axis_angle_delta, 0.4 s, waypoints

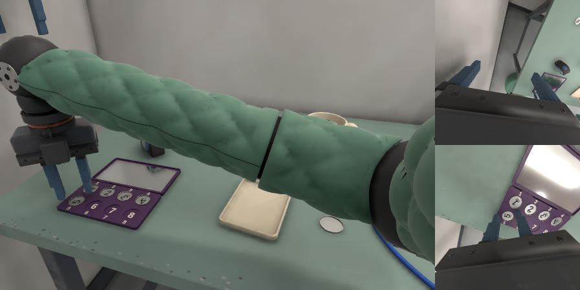R 558 138 829, 0 0 -100, 58 -81 0, 33. L 792 400 1059, 0 0 -100, 0 -100 0, 110. Camera 245 -208 1131, 84 23 -49, 25 -97 -1

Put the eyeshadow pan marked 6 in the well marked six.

right position: 15.3 4.8 2.0; rotation: 0.35 -0.92 0.19 0.3; gripper: 4.0
left position: 0.0 0.1 -0.1; rotation: -0.29 -0.95 -0.13 0.1
